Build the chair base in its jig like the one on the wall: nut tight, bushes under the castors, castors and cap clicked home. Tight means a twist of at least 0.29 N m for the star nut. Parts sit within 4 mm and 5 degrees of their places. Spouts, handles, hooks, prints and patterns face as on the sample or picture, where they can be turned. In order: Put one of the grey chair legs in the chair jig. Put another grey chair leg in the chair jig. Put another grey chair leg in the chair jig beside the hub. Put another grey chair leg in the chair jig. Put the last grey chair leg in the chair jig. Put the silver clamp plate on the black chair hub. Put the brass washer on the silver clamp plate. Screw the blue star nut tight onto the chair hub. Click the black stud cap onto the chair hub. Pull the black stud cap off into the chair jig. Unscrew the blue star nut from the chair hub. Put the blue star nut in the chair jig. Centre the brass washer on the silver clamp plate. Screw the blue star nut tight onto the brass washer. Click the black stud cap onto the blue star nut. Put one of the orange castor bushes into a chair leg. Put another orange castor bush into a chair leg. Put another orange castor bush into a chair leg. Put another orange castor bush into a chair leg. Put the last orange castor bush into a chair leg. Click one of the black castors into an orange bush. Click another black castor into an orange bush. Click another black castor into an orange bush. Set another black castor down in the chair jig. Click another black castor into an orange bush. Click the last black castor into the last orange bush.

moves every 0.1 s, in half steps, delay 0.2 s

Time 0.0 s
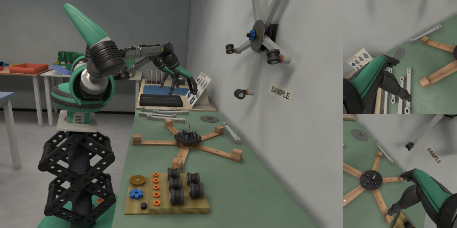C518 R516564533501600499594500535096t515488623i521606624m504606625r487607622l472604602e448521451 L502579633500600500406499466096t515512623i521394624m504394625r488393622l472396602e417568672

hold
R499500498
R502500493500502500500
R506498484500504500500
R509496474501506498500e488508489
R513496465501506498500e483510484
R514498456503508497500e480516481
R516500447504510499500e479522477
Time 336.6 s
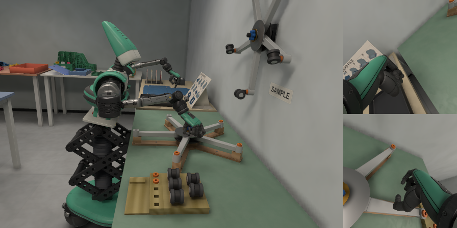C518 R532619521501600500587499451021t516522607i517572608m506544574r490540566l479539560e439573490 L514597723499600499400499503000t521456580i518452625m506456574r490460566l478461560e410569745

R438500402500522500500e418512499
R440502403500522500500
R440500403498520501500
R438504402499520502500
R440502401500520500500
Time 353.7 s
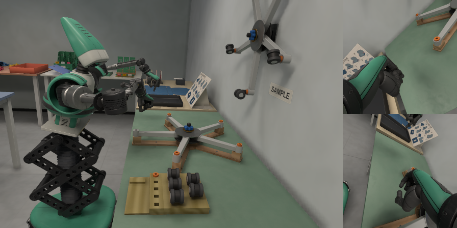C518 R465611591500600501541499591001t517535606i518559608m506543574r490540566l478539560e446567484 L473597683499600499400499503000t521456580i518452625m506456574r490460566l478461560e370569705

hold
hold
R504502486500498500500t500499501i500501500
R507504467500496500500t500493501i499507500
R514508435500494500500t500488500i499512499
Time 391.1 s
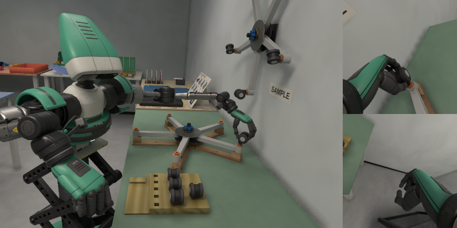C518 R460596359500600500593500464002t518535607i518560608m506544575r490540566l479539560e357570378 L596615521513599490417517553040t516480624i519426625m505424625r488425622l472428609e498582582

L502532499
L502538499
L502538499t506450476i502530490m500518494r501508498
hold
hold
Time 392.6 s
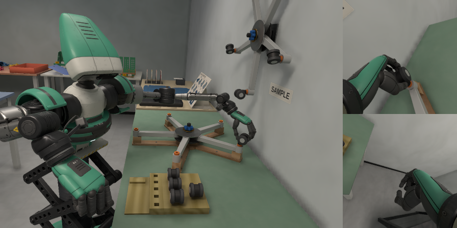C518 R460596359500600500593500464002t518535607i518560608m506544575r490540566l479539560e357570378 L596616521513599490417516553040t517480624i520427625m506425625r488427621l472431609e498582582

L499496496t500485497i500508499m499505499r500501500
L499498496t500501500i500499500m500499500r500499500l500499500
L499496496t500501500i500499500m500499500r500498500l500498500
L499484496t500501500i501498500m500498500r500498500l500497500
L495468491500502500500t500501500i501498500m500498500r500497500l500497500
L477454471500508500500t500504500i501495500m500495500r500495500l500493500
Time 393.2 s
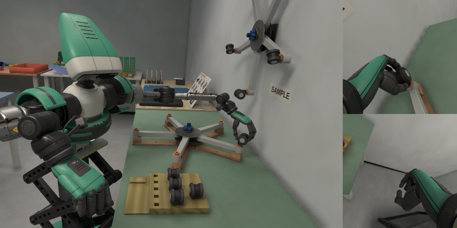C518 R460596359500600500593500464002t518535607i518560608m506544575r490540566l479539560e357570378 L596616521513599490417517553045t517484625i520425626m507423626r487425621l472430609e498581582

L460452449500516500500t499507500i500493500m499493500r500492500l501490500
L444466429500522500500t499505500i500496500m498495500r500495500l501491500
L437488419500526500500t499501500m498499500r500499500l500494500
L433506413500528500500t499499500m499502500
L433512413501528502500e505504490
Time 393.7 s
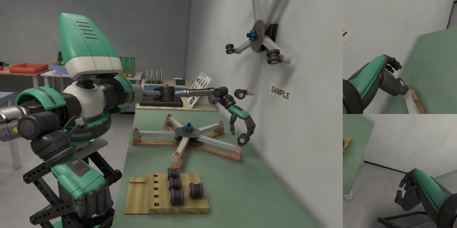C518 R460596358500600500593500464002t518535607i518560608m506544575r490540566l479539560e357570378 L587606509513599488424517562057t516489625i521418626m505416626r487417621l473418609e498580582

L432514411501528502500t499499500e507504488
L432512411500528500500e509506483
L432516411500528500500e514508475
L433514413500528500500
L433514413500528500500
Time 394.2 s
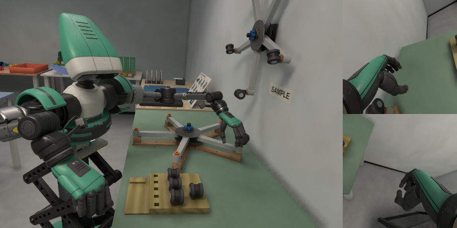C518 R460596358500600500593500464002t518535607i518560608m506544575r490540566l479539560e357570378 L569609487509599486441517579055t515488625i521418626m505418626r487418622l472416609e500581579

L431514414501528502500
L433516413501528502500
L433514413500528500500
L433514413500528500500
L433514413500528500500e515508445
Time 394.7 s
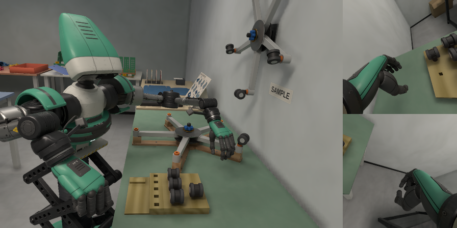C518 R460596359500600500593500464002t518535607i518560608m506544575r490540566l479539560e357570378 L552613465505599485462516591055t515488625i521418626m505418626r487418622l472416609e504584570

L435516413500526500500e514506442
L435516415500526500500e511508438
L443520425500522500500
L453522441500518500500
L470522463500512500500
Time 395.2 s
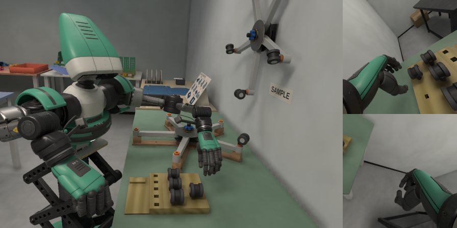C518 R460596358500600500593500464002t518535607i518560608m506544575r490540566l479539560e357570378 L534617443501599485485515598055t515488625i521418626m505418626r487419622l472416609e507587555

L486518481
L496510495
L498504499
hold
hold
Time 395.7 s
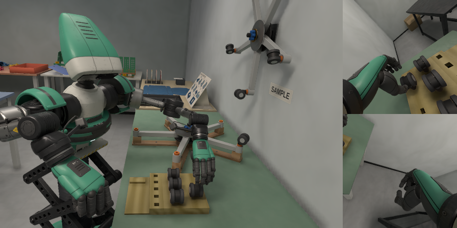C518 R460596359500600500593500464002t518535607i518560608m506544575r490540566l479539560e357570378 L529622436500599485492515599055t515488625i521418626m505418626r487419622l472416609e508589548

hold
L501512502
L500526500498502501500
L498542501
L498546501
L499542502
